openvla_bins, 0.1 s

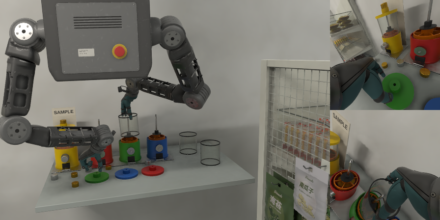R -206 32 1598, 3 98 18, -46 -14 88, 96, tips 15 -12 123, 21 104 125, 3 102 125, -12 99 122. L -335 275 1375, 11 90 42, 95 2 -30, 33, tips 15 -13 124, 15 -80 125, 6 -43 74, -10 -40 66. Base. Camera 572, -3 -98 -19

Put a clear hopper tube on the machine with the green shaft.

128 131 128 128 128 128 225 128 128 128 127 129 128 129 128 128 128 128 128 128 128 128 128 128 128 89 128 128 128 128 128 128 128 128 128 128 128 128 128 128 128
